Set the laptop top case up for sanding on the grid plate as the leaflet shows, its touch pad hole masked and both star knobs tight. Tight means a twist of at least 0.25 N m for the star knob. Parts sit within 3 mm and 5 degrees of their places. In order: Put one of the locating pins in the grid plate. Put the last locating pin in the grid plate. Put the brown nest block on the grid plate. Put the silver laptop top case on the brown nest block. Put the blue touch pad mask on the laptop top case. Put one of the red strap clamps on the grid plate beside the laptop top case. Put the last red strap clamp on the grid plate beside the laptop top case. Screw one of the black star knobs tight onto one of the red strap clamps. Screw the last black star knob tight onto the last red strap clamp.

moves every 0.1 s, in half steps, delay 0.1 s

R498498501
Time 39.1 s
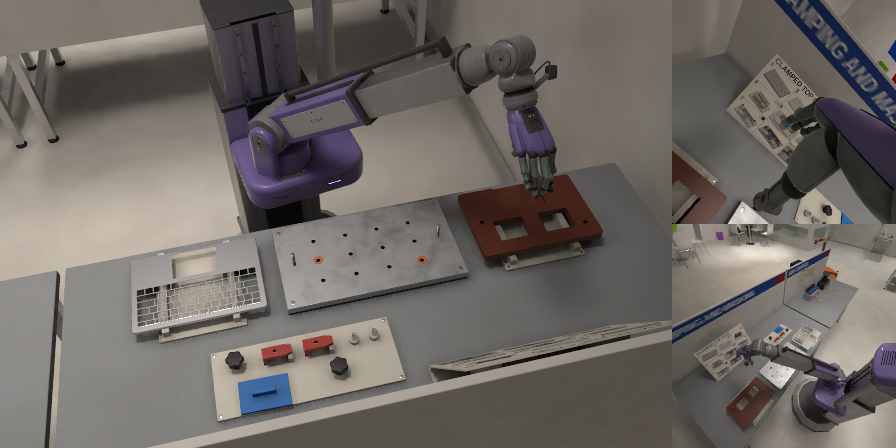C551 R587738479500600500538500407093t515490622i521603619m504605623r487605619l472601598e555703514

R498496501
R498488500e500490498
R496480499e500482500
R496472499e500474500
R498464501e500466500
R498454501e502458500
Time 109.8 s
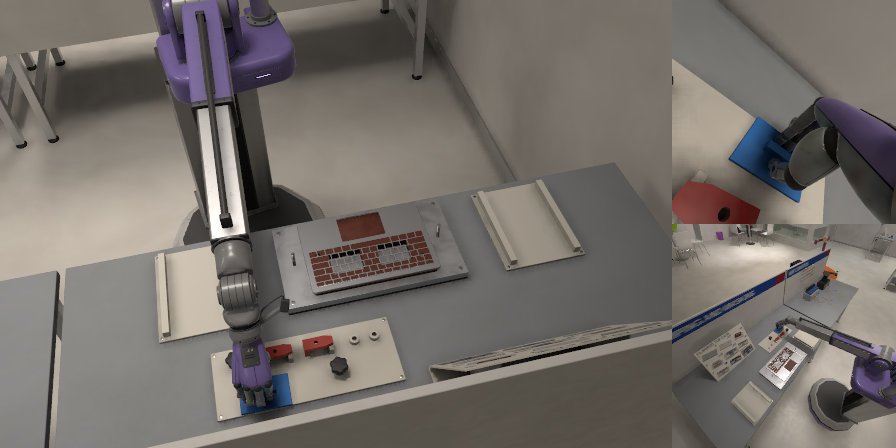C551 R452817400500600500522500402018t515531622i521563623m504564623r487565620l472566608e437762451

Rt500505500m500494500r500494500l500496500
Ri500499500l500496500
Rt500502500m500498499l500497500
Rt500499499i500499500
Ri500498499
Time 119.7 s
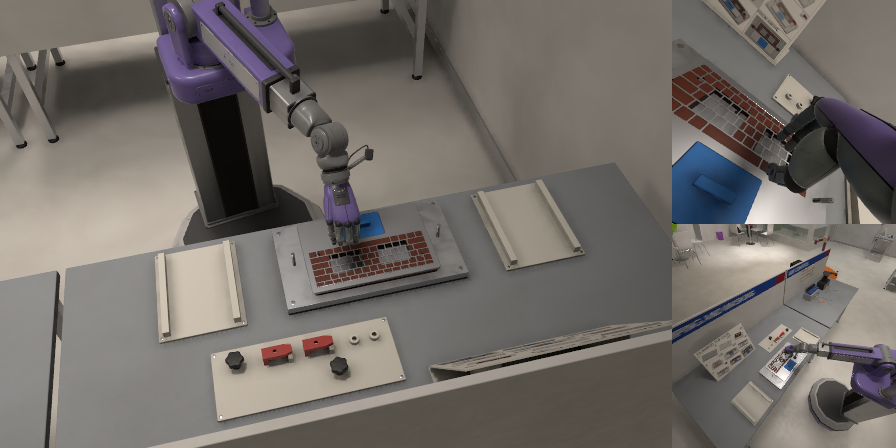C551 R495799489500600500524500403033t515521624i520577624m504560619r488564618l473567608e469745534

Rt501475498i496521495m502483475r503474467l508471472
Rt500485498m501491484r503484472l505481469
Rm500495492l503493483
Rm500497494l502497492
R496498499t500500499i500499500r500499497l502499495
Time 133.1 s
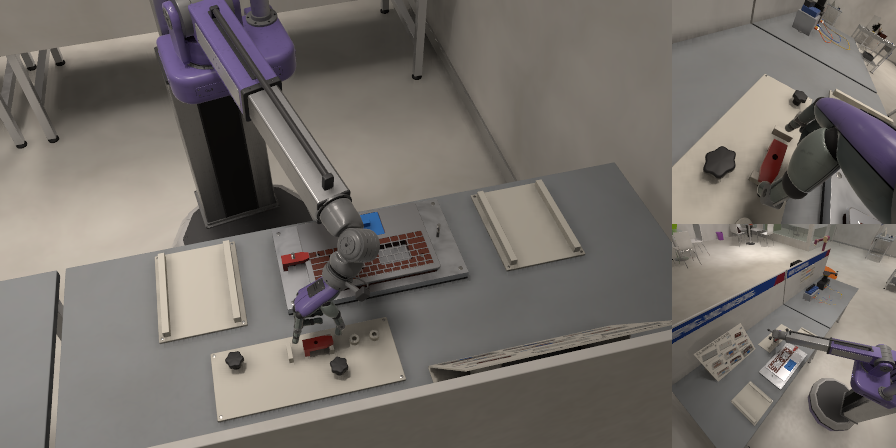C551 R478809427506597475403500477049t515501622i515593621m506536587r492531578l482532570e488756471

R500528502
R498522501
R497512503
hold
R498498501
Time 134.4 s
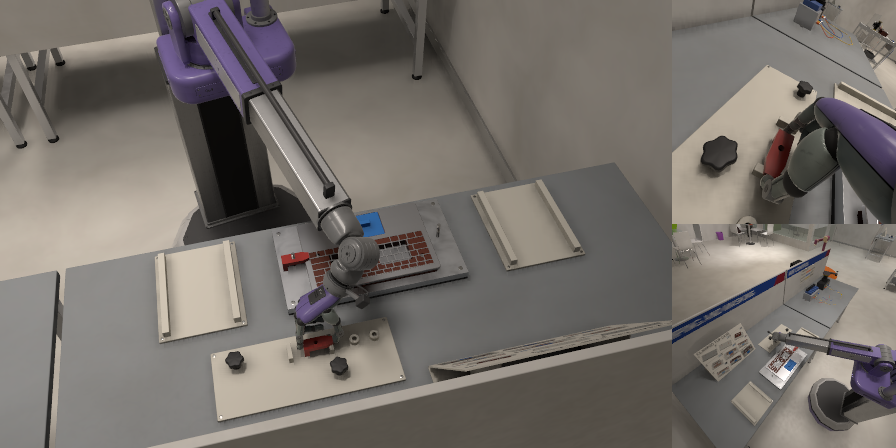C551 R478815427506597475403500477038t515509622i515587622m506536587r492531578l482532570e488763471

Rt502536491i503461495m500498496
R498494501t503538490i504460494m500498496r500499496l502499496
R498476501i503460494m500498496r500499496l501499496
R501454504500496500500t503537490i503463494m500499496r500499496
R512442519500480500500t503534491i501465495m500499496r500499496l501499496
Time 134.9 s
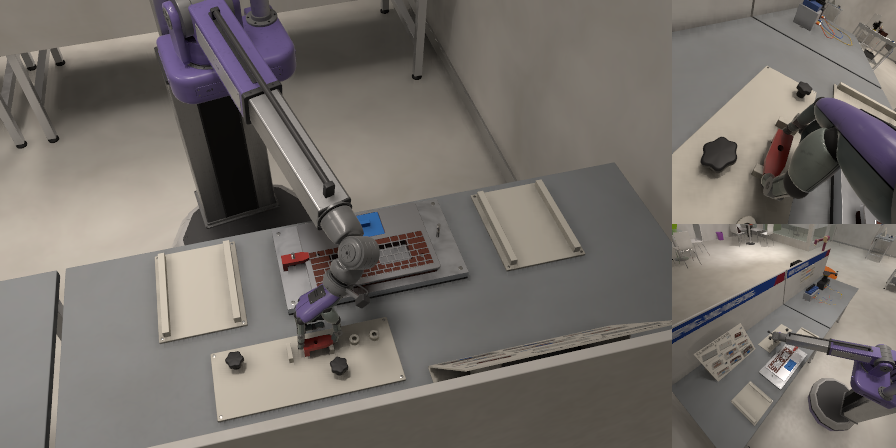C551 R478813427506597475403500477033t515511623i517584623m506534581r492530573l483531565e488761471

R526440536500460500500t504530493i502469497m500499496r500499496l501500496
R537458551500444500500t503527494i502475498m500499496r500499496
R543476556498436500500t502522496i501480499m500499496r500499496l500500497
R545486559498432500500t501519497i501484500m500499496r500499496l500500498
R547486559500430500500t501516498i501486500m500500496r500500496
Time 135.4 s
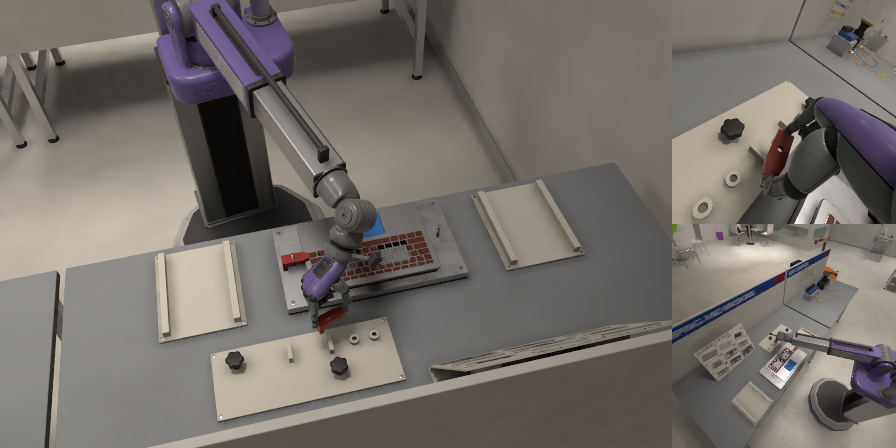C551 R486802437515597479418500442033t516510622i516584623m507532575r492529568l484530559e485751488

R547486559500430498500t501513498i501488500l500501499
R547486559499430498500r499500497
R547488559499430498500m500501498r499500497
R547488559500430498500t500511499i500489501
R547488557500430498500t500509500i500491501
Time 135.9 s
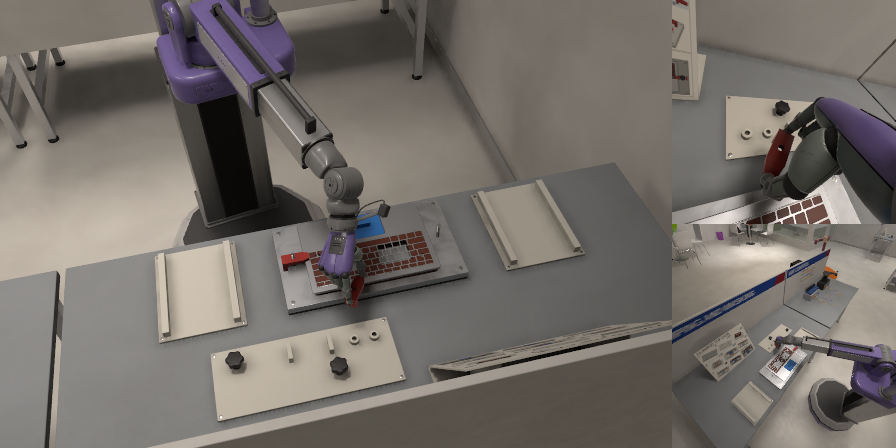C551 R500799453524597492469499405034t516510622i515585623m507532571r492528564l483531557e478748505

R550488556500430498500t500507500i500492501r500501499
R550490554500430498500t501513499i501487501m500500501l501500502
R552492555500430498500t501523496i501480499m500500502r500501500
R553494553500430498500t502529494i502475498m500500501r500500499
R555496553500430498500t502531494i502473498l501500501
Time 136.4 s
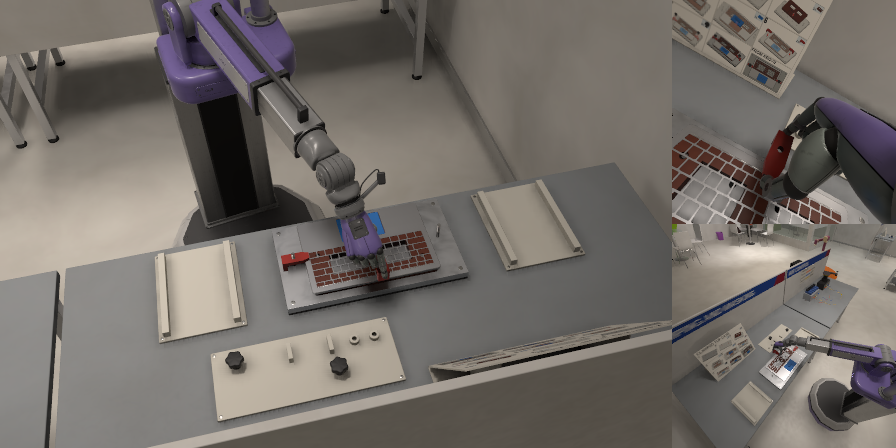C551 R514797469524597507532499405035t516509622i515584623m507533571r492529565l483531557e475746511

R555496551502430499500t502529494l501500500
R557496552502428499500t501525496i502476499m500500499
R558498550503430497500t501523496i502478499
R558498550503430497500
R555498551502430499500
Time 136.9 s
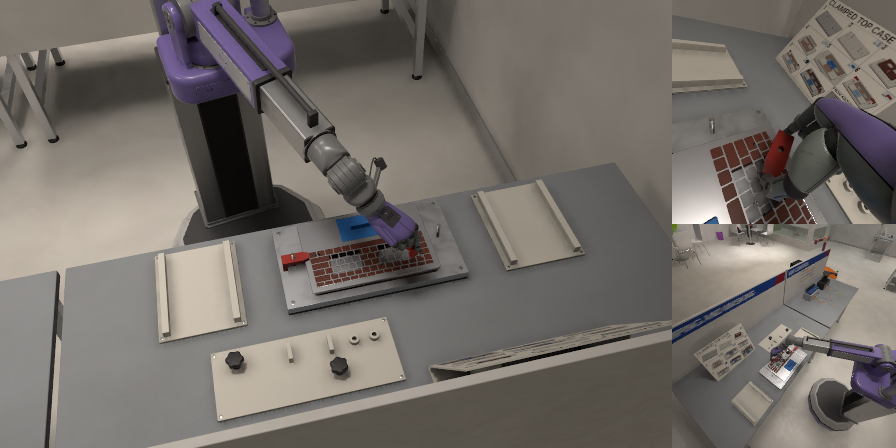C551 R528797483514597520582500443034t515510622i515584623m507533570r492529564l483531557e482746506

R555498551500430498500t501523496i502479499
R555496551500432498500t501521497i502480500
R554498549502434500500t500519497i501482500
R547504543502444500500t501518498i501483500
R535514532502456500500t501521497i501481500
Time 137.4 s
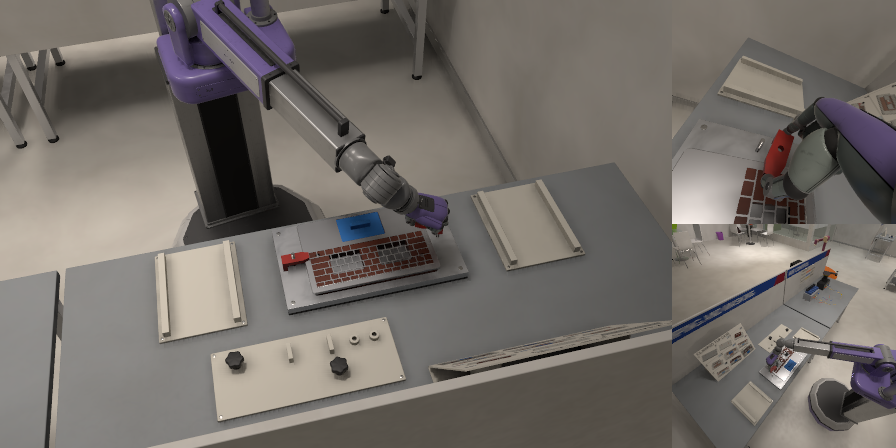C551 R543797496500597524600500502034t515509622i516584623m507533570r492529564l483531557e499746499

R520522519502474499500t501524496i501480499
R506524508502490499500t502526495i502479499
R498516501
Ri502478499
Rt502523496i501478499
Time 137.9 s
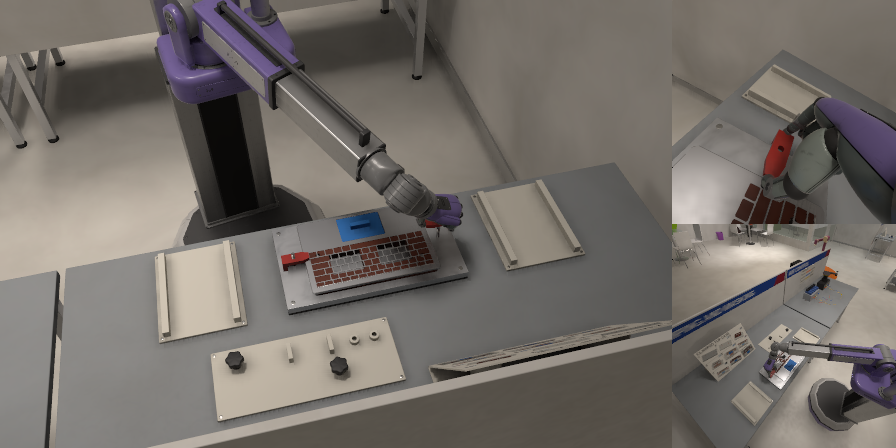C551 R548802501495597525597499523034t515510622i516584623m507533570r492529564l483531557e508751497

hold
Rt502522496i501479499
R498500501501500502500
R495506503505502503500t501521497i501480500
R495508503t501520497i501481500
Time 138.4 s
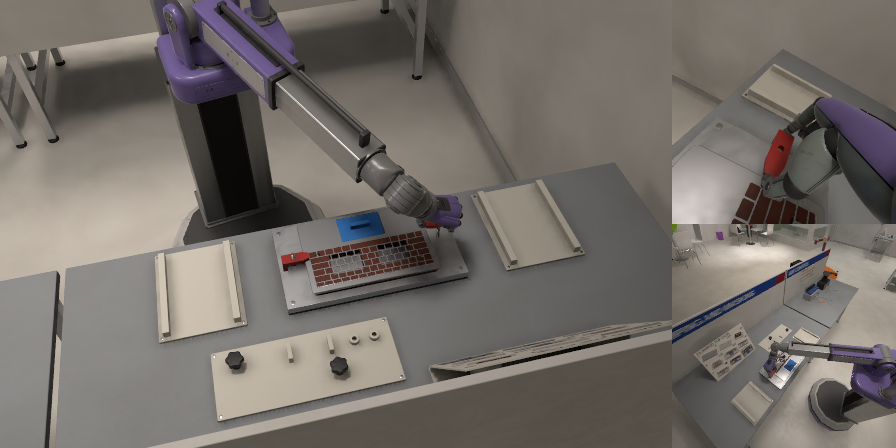C551 R548802501494597525597500523034t515510622i515584623m507533570r492529564l483531557e508751497

R498508501t501518498i501483500
R498508501t501522497i501480500
R498508501t502525496i502479499
R498508501t502526495i502479499
R498510500500500502500i502478499
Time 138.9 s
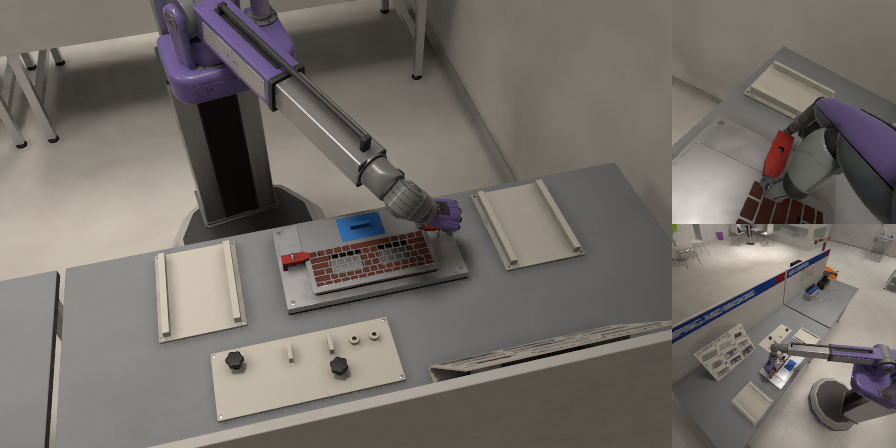C551 R548805501493596527597500522034t515509622i515583623m507533570r492529564l483531557e508754496

R498510500
R498510501t501524496
R498508501
R498508501
hold
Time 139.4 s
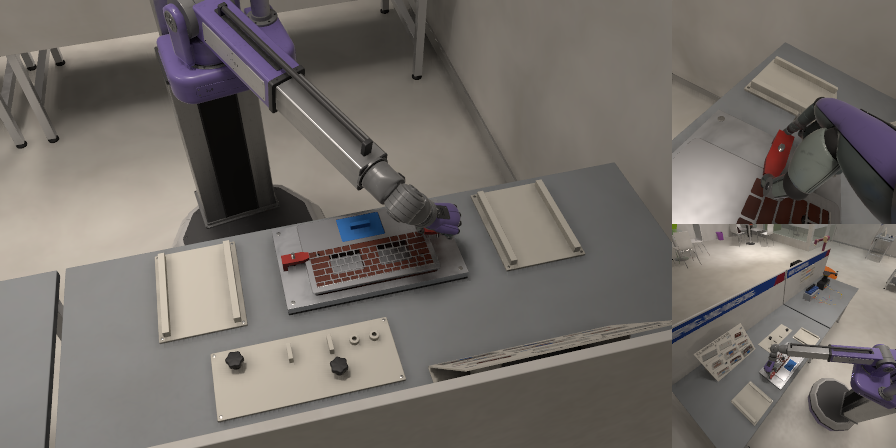C551 R548809501492596527597501522034t515510622i515584623m507533570r492529564l483531557e508757496

Rt502523496i502478499
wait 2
Rt500512499i500489500r500500499
Rt499500500i499500500r500500499l500500499
Rt500499500i500501500r499500500l499500500
Rr499500500l500500501
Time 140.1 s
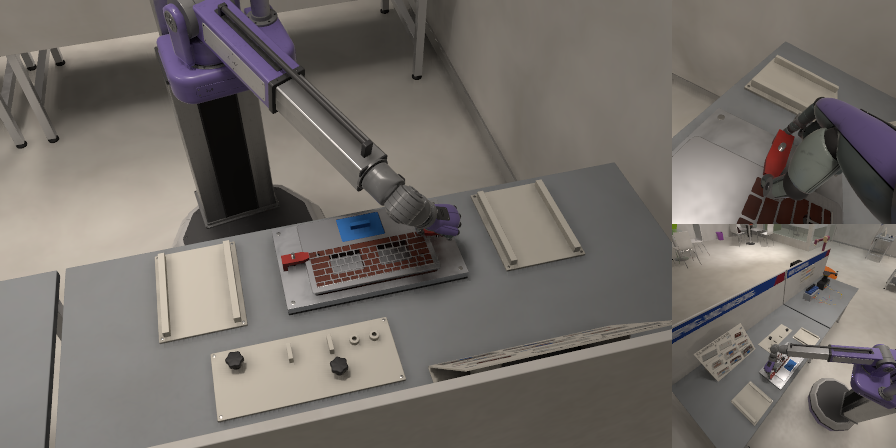C551 R548810501492596527597501522035t515509622i515585623m507533570r492529564l483531557e508758496

Rt500499500i501500500r500500501l500500501
Rt500499500r501500500
Rt500495500i500504500m500500501r501500500l501500501
Rt500495500i500505499m500501508r500500504l500500506
Rt500496500m500501511r499501509l500500509
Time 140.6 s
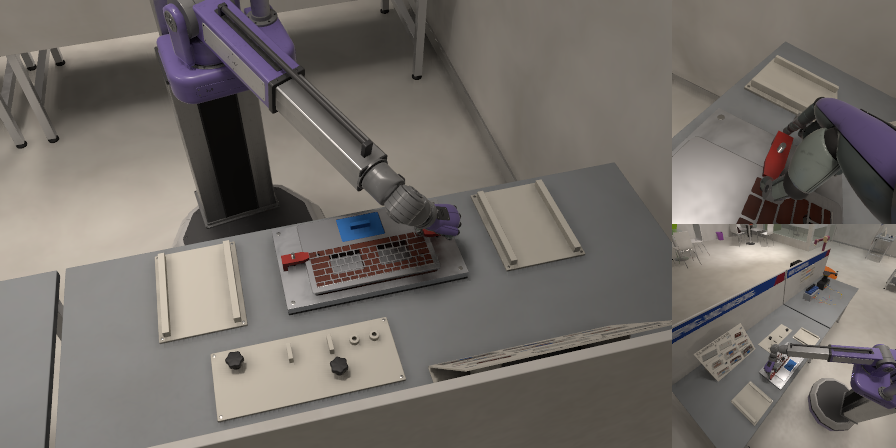C551 R548810501492596527597501522039t515506622i515587623m507533570r493529565l483531557e508758496

Rm500502511l500500506
Rm500503508r499501506l500501508
Rm500503506r499502504
Rr500501503l500502505
Rt500501500r500501502l500501502
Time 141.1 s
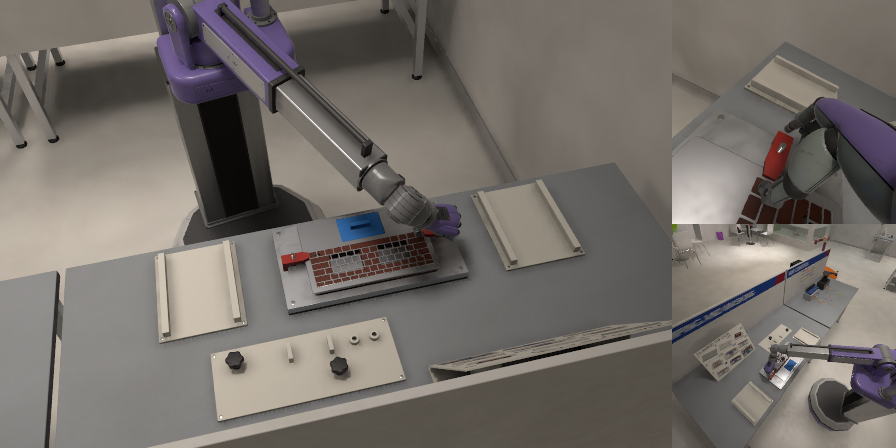C551 R548810501492596527597501522046t515502622i515592622m507536584r491530576l482531567e508758496

R498496501m500500501l500501502
R498494501
R498482501
R498464501
R484450490499506498500
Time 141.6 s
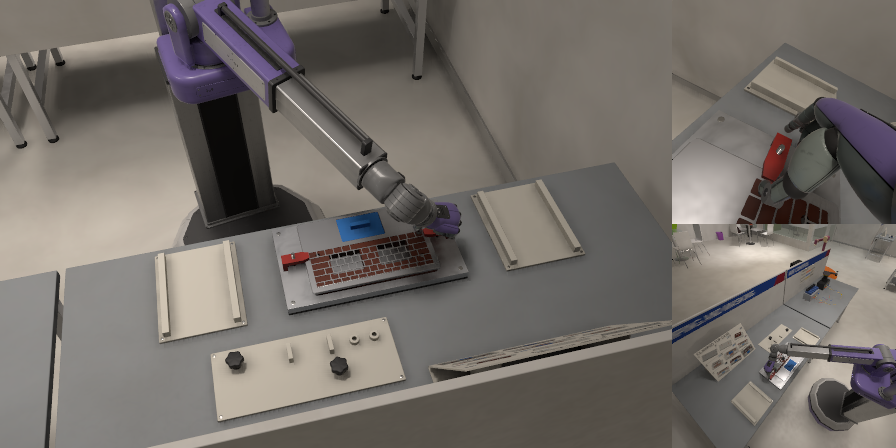C551 R548807501492596527597501522046t515503622i515592622m507536586r491531578l482532570e508756496

R464446472492514498500
R442456452488524497500
R429476439486532498500
R419490430482536497500
R417494429482536499500
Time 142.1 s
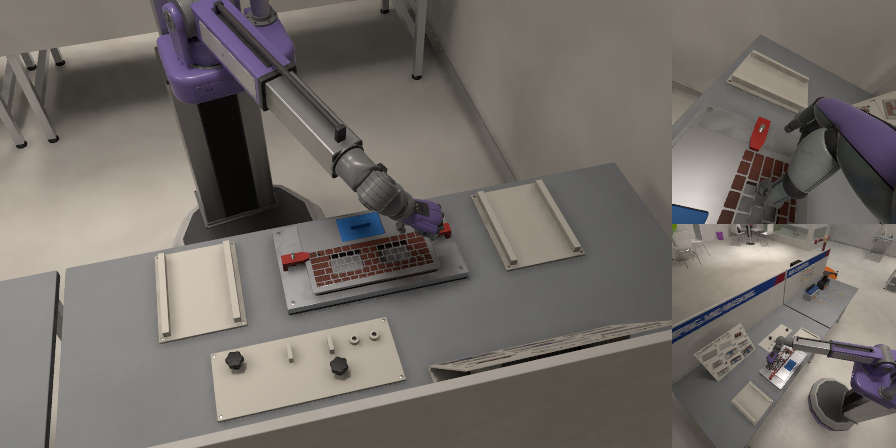C551 R535798490499598519600501503046t515503622i515592622m507536586r491531578l482532570e495746496

R417494429483536502500
R417494429483534502500
R414496433485530502500
R413498435487524503500
R413500435491520504500
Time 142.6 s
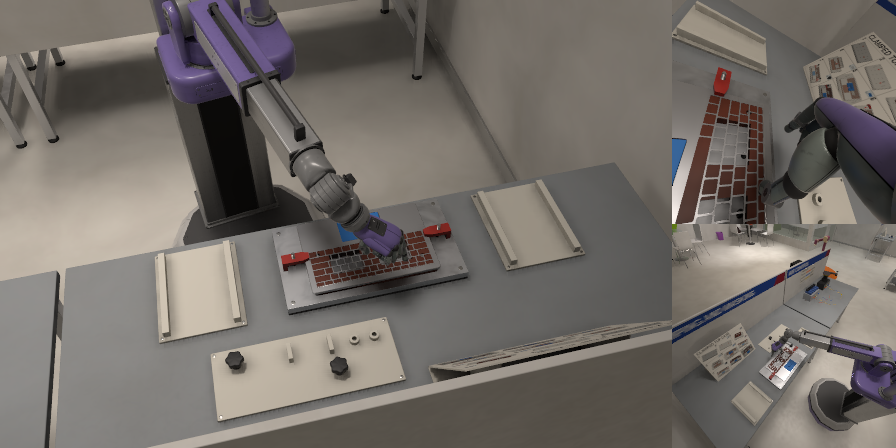C551 R514797470502600505596500473046t515503622i515592622m507536586r491531578l482532570e474744494

R411500436493518502500
R409502438493516502500
R408502439496512501500
R410502442498508501500
R410502442500506502500
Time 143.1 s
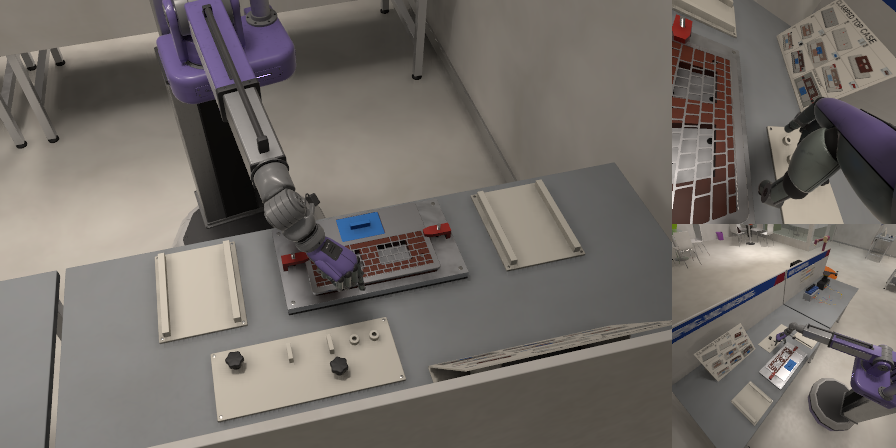C551 R490798453501600500591499460046t515503622i515592622m507536586r491531578l482532570e455745485

R408502441500506502500
R408502441500506500500
R407502443500506500500
R408504441500506502500
R408504441498506501500
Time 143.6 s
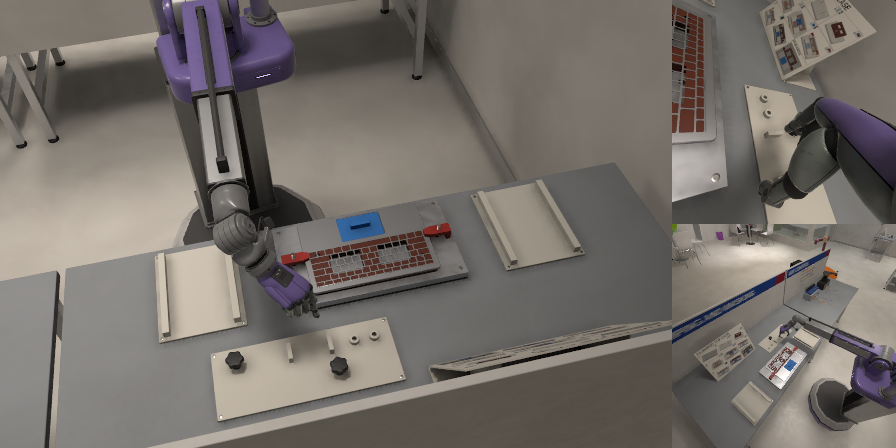C551 R466799437501600501589500455046t515503622i515592622m507536586r491531578l482532570e435746472

R408502441498506500500
R409502444500506500500
R412502447500506502500
R422506451500506502500
R436512461
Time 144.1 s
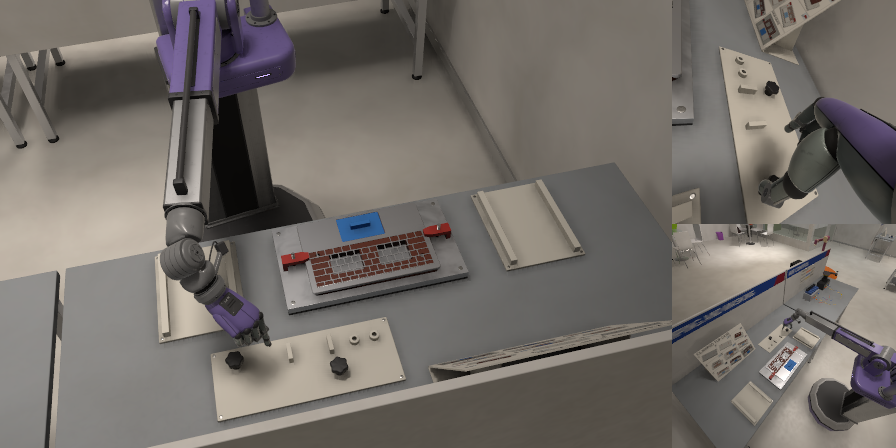C551 R442800422501600500587500450046t515503622i515592622m507536586r491531578l482532570e416747459

R455518474500504500500
R475522485
R491520496
hold
hold
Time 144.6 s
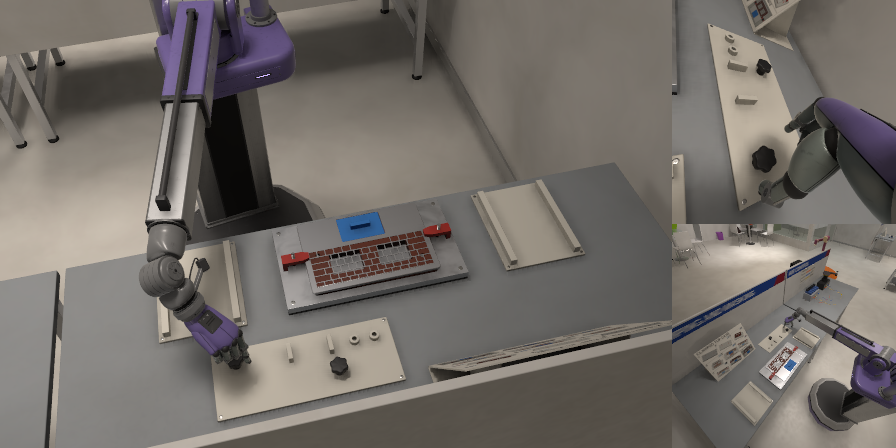C551 R434806416501600501585500448046t515503622i515592622m507536586r491531578l482532570e407752452

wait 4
R501498502
hold
hold
hold
R499510504t500503500i499497501
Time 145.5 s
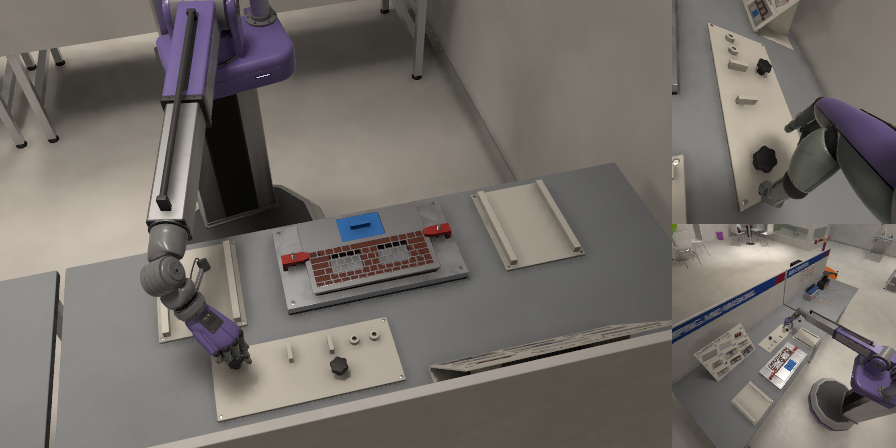C551 R434806417500600500585500448046t515503622i515592622m507536586r491531578l482532570e407752453

R499524504t500506500i499493501
R500530502498500501500t500509500i500490501
R500530502t500510500i500489501
R500528502t500508500i500490501
R500522502i500495500
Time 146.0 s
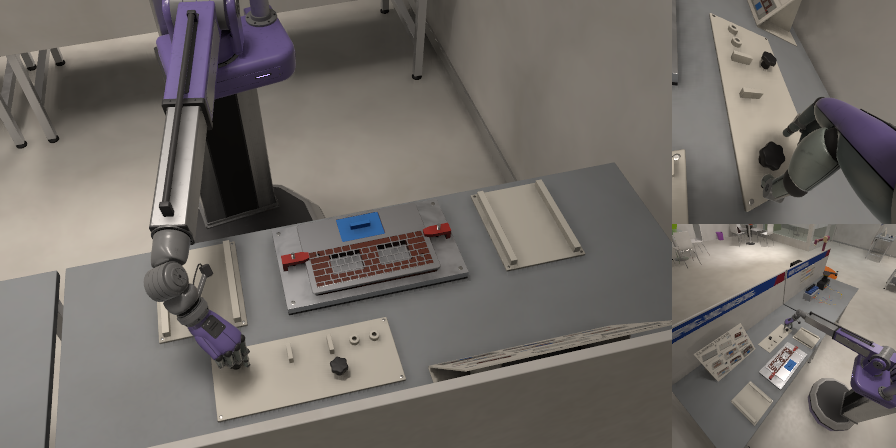C551 R434812417500600500585500448033t515511622i515582623m507536586r491531578l482532570e408757453

Rt500504500i500499500
Rt500504500i500503500
Rt500500499
R498498501t500501500
hold
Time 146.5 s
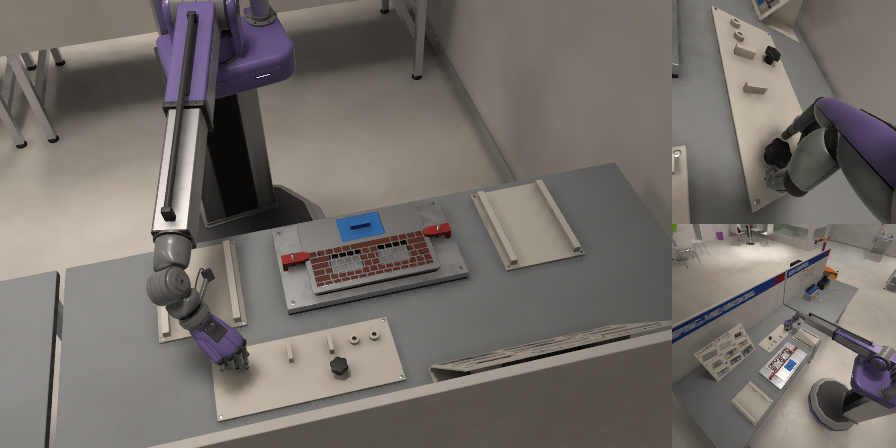C551 R434815417500600499585500448025t515518622i515579623m507536586r491531578l482532570e408760453

hold
R500498502
hold
Rt501505499
Rt502518495i502486499m500499497r500499497l501500498
Rt501500500i500502500m500500501r499500500l500500501
Rt500495501i500502500r499500500
Rt499493502i499499500r500500501
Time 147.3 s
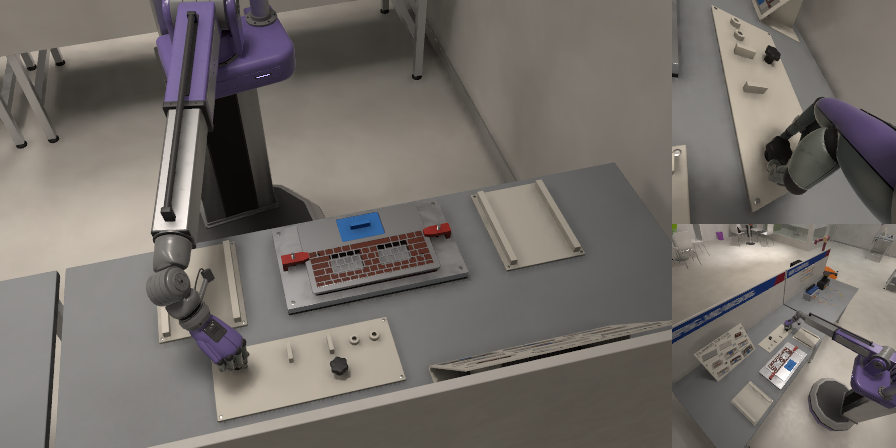C551 R434815417500600499585500448016t516525621i516576623m507536586r491531577l482532569e407760453

Rt499500501i499494500
Rt500505500i500494500
Ri500495500
Rt500504499i500492499
R500490502t501514496i502479497m500499497r500499497l501500498
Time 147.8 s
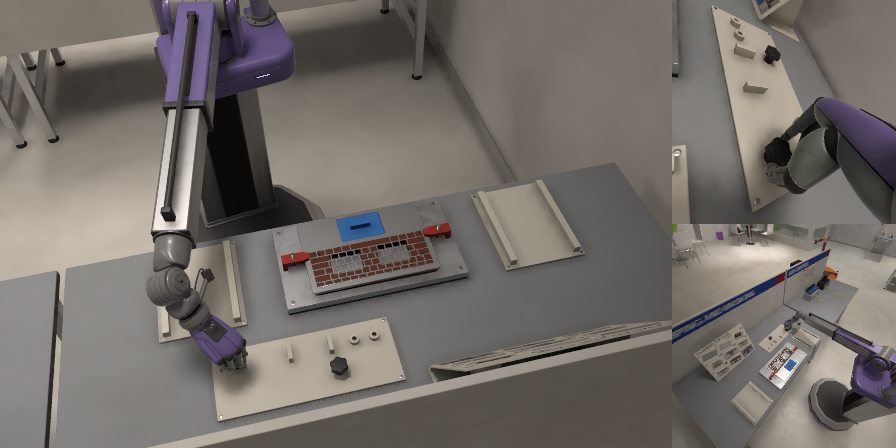C551 R434815417500600499585500448016t515524622i515572623m507536587r491531578l482532570e407760453

R500470502t502521493i504474494m500498496r500499496l502499496
R502448509500498500500t502520494i503479496m500498496r500499496
R509430523500494500500t501515496i502485497m500498496r500499496l502500496
R518432544500488500500t501511497i501489498m500498496r500499496l502500496
R529454571500480500500t501509498i501493499m500498496r500499496
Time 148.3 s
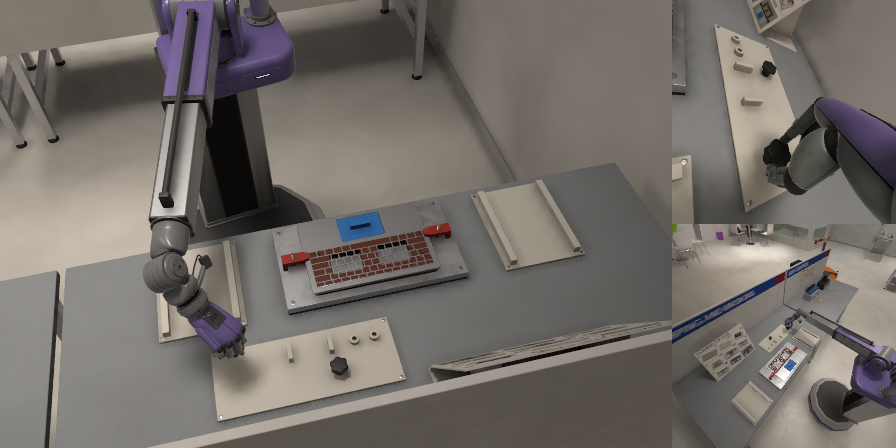C551 R435804420500600499587500451013t515523622i515567623m507534582r492530574l483531565e408752455

R538480592500476500500t501507498i501495499m500499496r500499496l501499496
R541488599500474500500t500506499i500496500m500499496r500499496l500500498
R541490599502474499500t500505499i500497500m500501498r500500497l499500500
R541490599502474499500t500505499m500501500r500501499l499501503
R543490600502474500500t500504499i500498500m500502503r500501501l500501504
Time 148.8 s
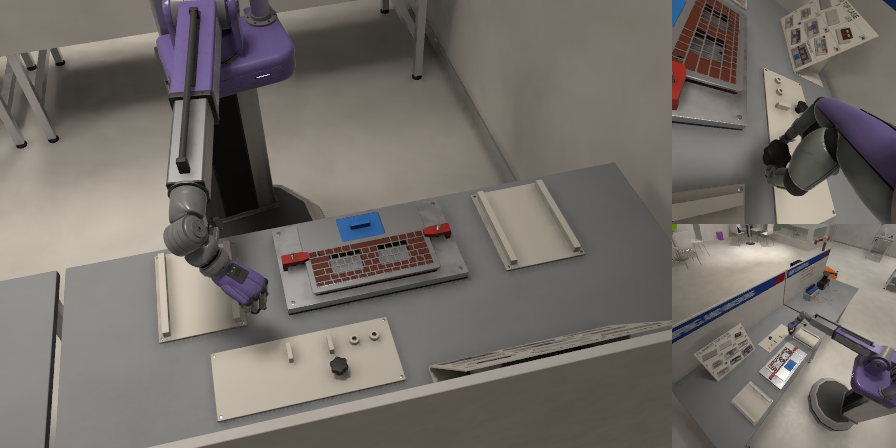C551 R446799444500600499596500471014t515521622i515568623m507533577r492529570l483531561e415746472

R543490600502472500500m500501504r500501502l500501505
R539490597502474499500m500501504r500501502
R538490592500474498500t501507499i501496500
R536492587500476500500t501508498i501495499m500500499r500500499l501500501
R533494574502480500500t501509498i501494499r500499497l501500499
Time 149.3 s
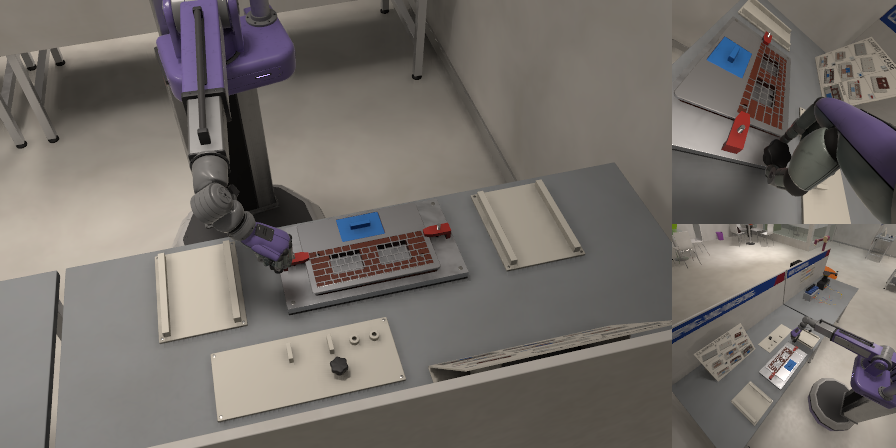C551 R457797469500600499600500494015t515522622i515569623m507534582r492531574l482532566e423744491

R524498558502484500500t500507499m500499497r500499496
R515506539502490499500t501511498i501491499m500499497l501500498
R507510522502494499500t502516496i502485498m500499496r500499496l501500498
R502506509t502520494i502481496m500499496r500499496l501500497
Rt501515496i502484497m500499496r500499496l501500496
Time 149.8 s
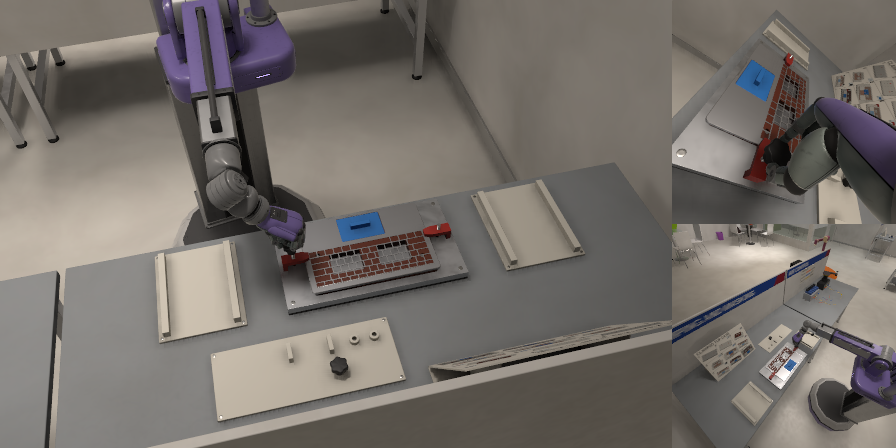C551 R462798481500600500600500505013t515524622i515569623m507533577r492529570l483531562e428744500

R500498502t501511497i501489498m500499496r500499496l501500496
Rt500508498i501492499m500499496r500500496
R500500500t500505499i500494499m500500498l501500500
R500504498i501494499m500501502r499501500l500500503
R502508499i501494499m500501504r499501502l500500504
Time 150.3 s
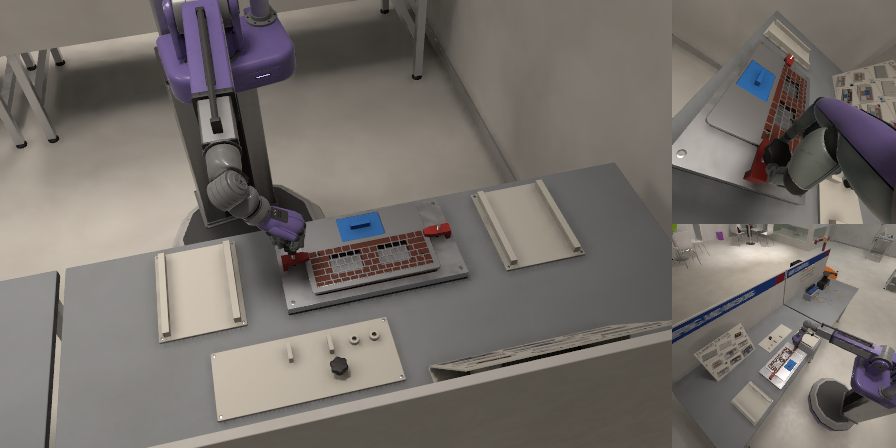C551 R462798481500600500600500505013t515523622i515569623m507532572r492529566l483531558e429745500

R502510500m500501504r499501503l500500505
R500510500t501512497i501490499r500500501l501500503
R498508500t502517495i502484497m500500499r500500498l501500500
R498508501t502519494i503481496m500499496r500499496l501500498
R498508501t501514496i502485497l501500497
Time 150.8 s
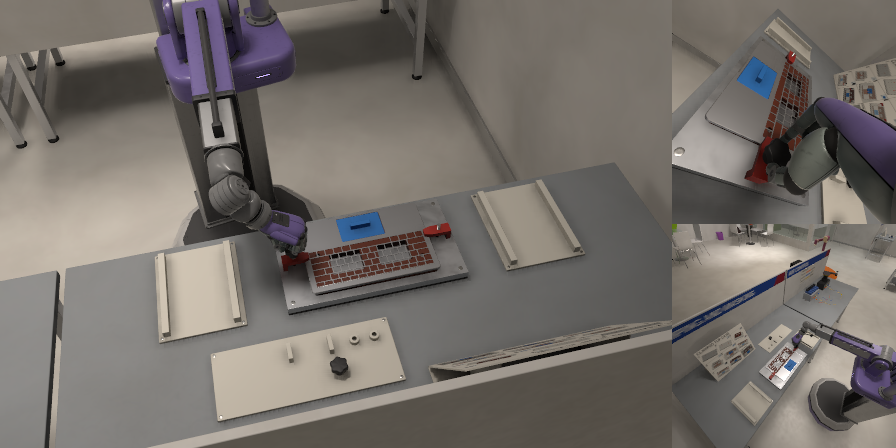C551 R462801480500600500600500505013t515524622i515569623m507533576r492529569l483531561e429747499

Rt501511497i502488498m500499496r500500496l500500497
Rt500510497i501489498m500500497r500500496
hold
Rt500512497m500500498
R500498500500504500500t501515496i502487498l501500500
R500498500500512500500t501516496i502486498
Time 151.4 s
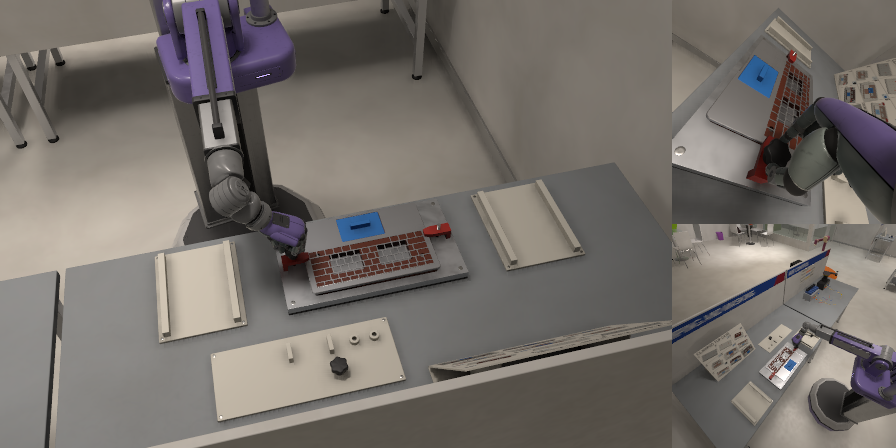C551 R462802480500600500600500505013t516523622i515569623m507533570r492529564l483531557e429748500

R498498500500524500500r500500498
R498498500500546500500t501513497i501488498
R498500500500568500500t501509498i500492499
R498500501500588500500t501507499i500494499m500500501r499501499l501500501
R498500501498600500500t501506499i500495499m500500503r499501501l501500503
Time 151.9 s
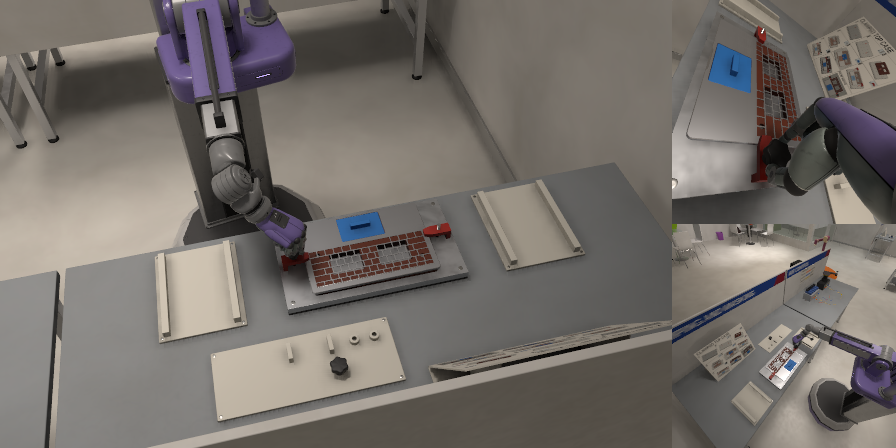C551 R462802480500600501594500465013t515522622i516568623m507533570r492528564l483531557e429748508

R498500501498604500500t501505499i500496499m500501505r499501503l501500505
R496500501498600501500t501504499i499497499m500501507r500501505l500500506
R498500501500598502500i500497500m499501507r500501505l500500506
R498498501500598502500i500496499m499501506r500501504l500501505
R498498501500602502500t502509498i501492499
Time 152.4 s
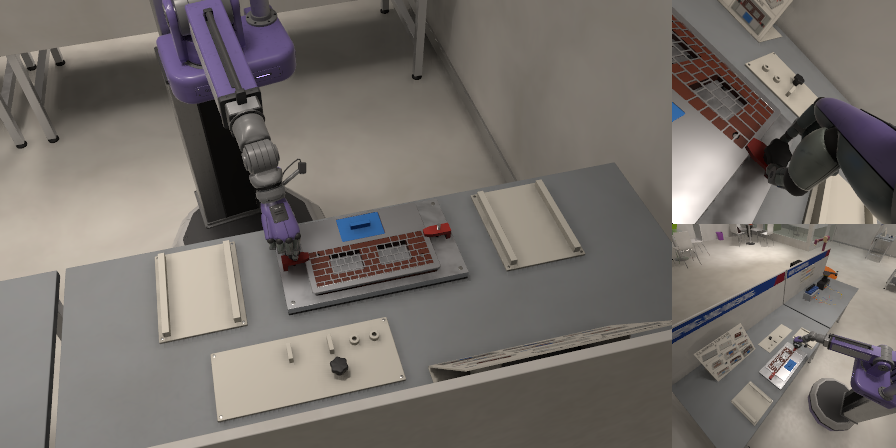C551 R462802480501600501528501404014t515523622i515570623m507533578r492530570l483531563e439747527

R498500500500606502500t503514497i502486498m500500499r500500498l501500500
R498500500499608504500t503517496i503482497m500499496r500499496l501500497
R498498501499606504500t503519495i503480496l501500496
R500498502500590502500t503514496i502484497m500499496r500499496l501500496
R500500500501570502500t502510497i500488498m500499496r500499496l501500496
